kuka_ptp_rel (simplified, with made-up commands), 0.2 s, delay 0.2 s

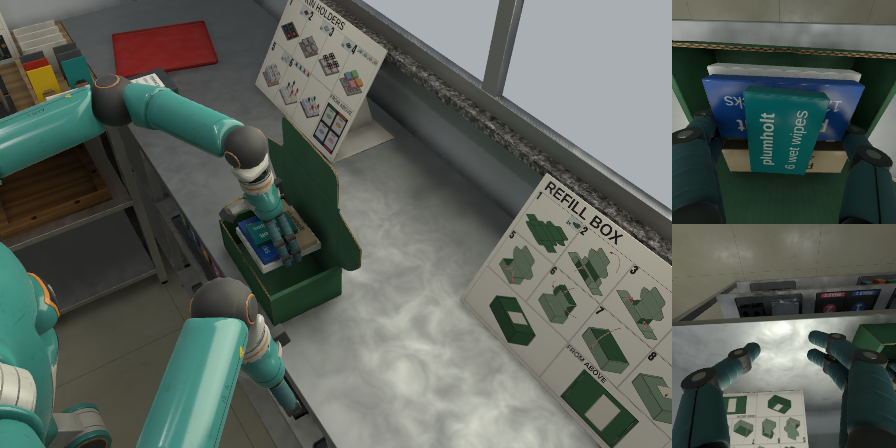R joints 151 107 -114 132 98 -78 -38, 417 -319 181, 23 1 -97, 0 100 1, 52, tips 0 -35 145, 12 35 146, -12 34 147. L joints 114 37 -73 81 85 -88 -23, 578 9 107, 15 -1 -99, 3 100 0, 119, tips 0 66 147, 12 -70 147, -12 -69 148. Torso joints 390. Base. Camera 262 -719 948, 37 59 -72, 85 -53 0

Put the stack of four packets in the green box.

R: GRIP(53.0)
L: PTP_REL {A1 -2.26, A2 -0.93, A3 -0.82, A4 -0.58, A5 -2.01, A6 1.93, A7 0.06}
L: GRIP(103.9)
